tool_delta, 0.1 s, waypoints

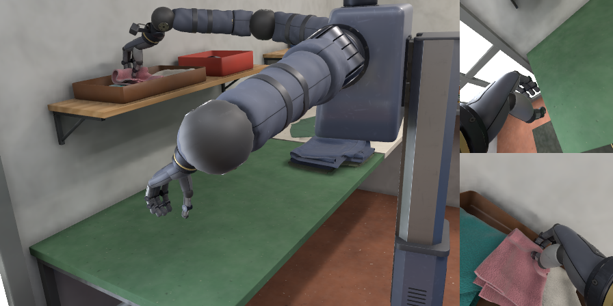R -330 195 1448, -19 97 12, -80 -22 55, 4, tips 14 43 122, 21 63 127, 2 62 127, -12 51 122, -27 53 109. L -146 434 899, 0 100 0, 83 0 -55, 37, tips 15 -21 124, 21 -73 125, 4 -73 125, -13 -73 122, -27 -75 109. Base. Camera 647, -2 32 95, 100 5 0

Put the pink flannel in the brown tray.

R500494515504500500496t507536477i499470486m502484492r500500500l500501500 L500500500500500500499t500500500m500500500r500500500l500500500 B500500500
